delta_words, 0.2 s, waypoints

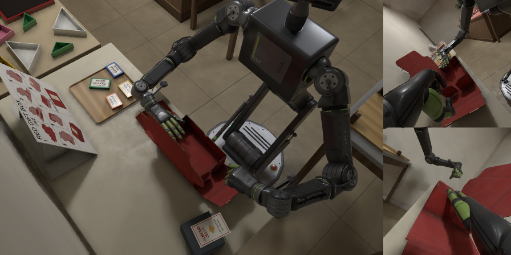R -22 1165 684, 40 82 -41, 47 -57 -67, 30, tips 56 104 74, 26 143 97, 4 153 102, -18 145 97, -40 123 85. L 201 1039 424, -21 95 24, 62 32 -72, 14, tips 17 -26 107, 17 -68 108, 6 -44 74, -10 -40 66, -21 -39 59. Base. Camera 1171, 4 85 52, 100 -5 0

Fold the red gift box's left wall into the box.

R right 2 down 16 away 2 tipaway 2 tipright 1 open 2t501498502i500500500m500500500r500499501l498494506 L right 17 down 1 near 20 tipaway 1 tipleft 1 open 1t500500500i500500501m500500500r500500500l500500500 B500500500
